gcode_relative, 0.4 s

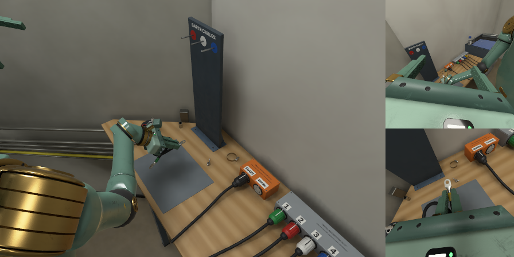R 537 -253 949, 39 -67 -63, -87 -50 -1, 9. L 404 82 1405, 6 -98 -19, -93 2 -36, 110. Camera -90 -490 1675, 69 18 -70, 20 -98 -6

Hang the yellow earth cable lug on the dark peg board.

T1 G91 G1 X32.3 Y-9.0 Z63.1 A-13.1 B-7.3 C6.6 S0.4
